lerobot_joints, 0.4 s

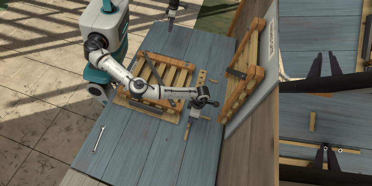R joints 79 31 -77 45 78 -88 21, 617 -333 22, 0 0 -100, -14 -99 0, 12. L joints 87 71 -79 117 93 -98 45, 391 329 127, 0 0 -100, -1 -100 0, 23. Torso joints 360. Base. Camera 453 -920 1023, -13 57 -81, 97 23 0
{"right_j1.pos": 78.6, "right_j2.pos": 31.0, "right_j3.pos": -77.0, "right_j4.pos": 45.2, "right_j5.pos": 78.3, "right_j6.pos": -88.1, "right_j7.pos": 21.2, "right_grip.pos": 9, "left_j1.pos": 87.3, "left_j2.pos": 71.3, "left_j3.pos": -78.8, "left_j4.pos": 116.8, "left_j5.pos": 93.1, "left_j6.pos": -97.8, "left_j7.pos": 45.3, "left_grip.pos": 18, "t1.pos": 360.1, "forward.pos": 0.0, "left.pos": 0.0, "turn_left.pos": 0.0}

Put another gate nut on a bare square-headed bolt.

{"right_j1.pos": 81.9, "right_j2.pos": 33.5, "right_j3.pos": -75.5, "right_j4.pos": 53.0, "right_j5.pos": 78.7, "right_j6.pos": -93.7, "right_j7.pos": 22.9, "right_grip.pos": 0, "left_j1.pos": 87.3, "left_j2.pos": 71.3, "left_j3.pos": -78.8, "left_j4.pos": 116.8, "left_j5.pos": 93.1, "left_j6.pos": -97.8, "left_j7.pos": 45.3, "left_grip.pos": 18, "t1.pos": 360.1, "forward.pos": 0.1, "left.pos": 0.1, "turn_left.pos": 0.0}
